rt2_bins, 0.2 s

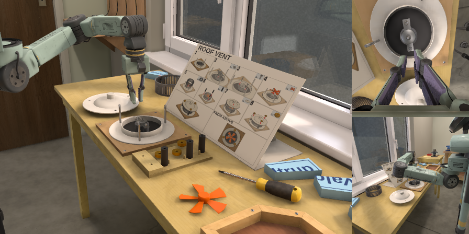R 615 -170 122, 0 0 -100, -99 15 0, 15. Base. Camera 134 -1261 568, 46 79 -40, 86 -50 1

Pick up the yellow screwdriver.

0 128 128 128 128 128 128 222 128 122 128
